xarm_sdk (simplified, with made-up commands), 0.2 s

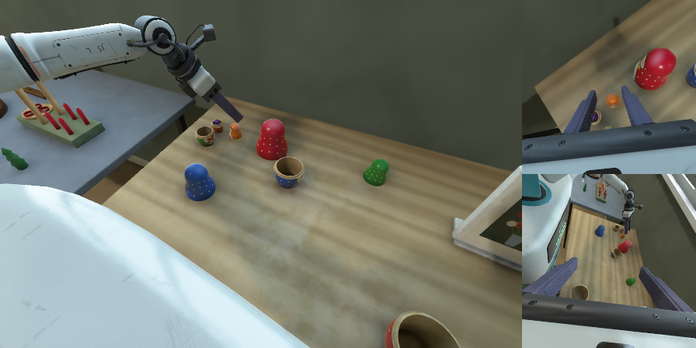R 270 -146 410, 25 74 -62, 94 -4 34, 128. L 564 419 82, 50 -24 -83, -42 -91 0, 52. Base. Head 33 48. Camera 136 43 448, 56 36 -75, 55 -84 0
right.set_servo_cartesian([269.6, -145.9, 410.2, 151.4, -45.1, 108.7])
right.set_gripper_position(850)
left.set_servo_cartesian([564.1, 418.6, 82.1, 179.8, -33.6, -25.0])
left.set_gripper_position(345)
base.move(0.0, 0.0, 0.0)
head.move(33.1, 48.2)

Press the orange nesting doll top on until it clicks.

right.set_servo_cartesian([269.8, -146.0, 410.1, 151.4, -45.1, 108.7])
left.set_servo_cartesian([564.1, 415.3, 78.8, 180.0, -34.3, -34.6])
head.move(32.9, 48.2)
